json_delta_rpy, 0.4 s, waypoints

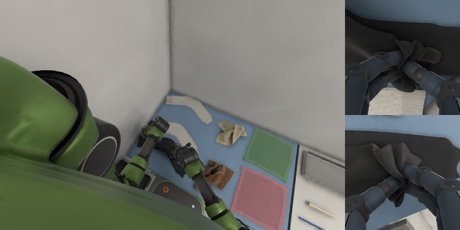R 303 122 865, 0 0 -100, -40 -92 0, 0, tips 0 -9 145, 12 7 147, -12 8 147. L 334 318 843, 0 0 -100, -36 93 0, 0, tips 0 8 145, 12 -7 146, -12 -7 147. Base. Head 29 60. Camera 90 33 1757, 44 24 -86, 48 -88 0

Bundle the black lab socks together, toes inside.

{"right": {"position": {"x": -10.3, "y": -15.8, "z": -23.2}, "thumb": {"thumb_x": 0.0, "thumb_y": 31.7, "thumb_z": -21.1}, "index": {"index_x": 0.0, "index_y": -25.7, "index_z": -14.8}, "middle": {"middle_x": 0.0, "middle_y": -25.0, "middle_z": -14.0}}, "left": {"position": {"x": -4.2, "y": -11.7, "z": -16.0}, "rotation": {"roll": -0.1, "pitch": 0.0, "yaw": 0.0}, "thumb": {"thumb_x": 0.0, "thumb_y": -31.0, "thumb_z": -20.0}, "index": {"index_x": 0.0, "index_y": 24.2, "index_z": -13.4}, "middle": {"middle_x": 0.0, "middle_y": 25.7, "middle_z": -14.4}}, "base": {"forward": 0.1, "left": 0.0, "turn_left": 0.0}}
